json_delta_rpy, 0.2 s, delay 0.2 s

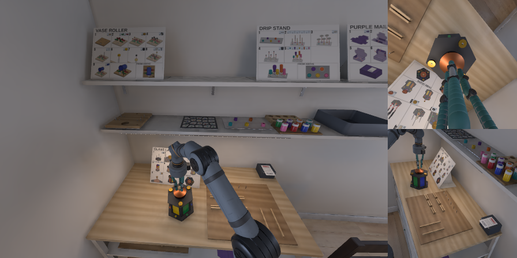R 579 292 203, 0 0 -100, -99 16 0, 24. Base. Camera 30 173 915, 88 5 -47, 5 -100 0

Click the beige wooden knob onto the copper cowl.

{"arm": {"grip": 0.11}}
